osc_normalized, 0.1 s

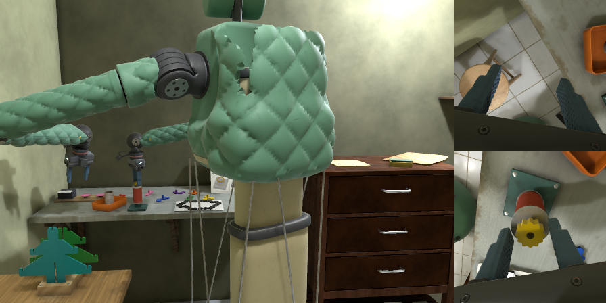R 740 151 139, 0 -1 -100, 100 2 0, 42. L 695 439 202, 28 8 -96, 30 -95 0, 66. Base. Camera -979 719 553, 83 -54 -15, -54 -84 0

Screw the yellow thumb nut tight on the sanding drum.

[-0.002, -0.003, -0.002, 0.014, 0.003, 0.326, 0.24, 0.000, 0.000, 0.000, 0.000, 0.000, 0.000, -0.19, 0.000, 0.000, 0.000]
